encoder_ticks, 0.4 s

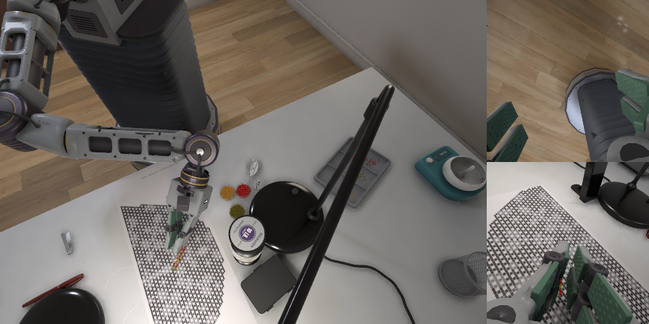R joints 47 71 -54 90 30 -103 -70, 526 -683 67, -10 -77 -63, -99 13 -1, 10. L joints 96 48 -79 116 -80 102 -110, 466 141 233, 0 0 -100, 0 -100 0, 112. Torso joints 209. Camera 739 -772 691, -17 47 -87, 96 29 -4
2579,2859,1431,3077,2386,871,1250,10,3135,2595,1154,3371,1140,3210,793,112,209

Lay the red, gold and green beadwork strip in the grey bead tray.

2562,2838,1370,3106,2242,851,1280,18,3135,2595,1154,3371,1141,3210,794,112,209
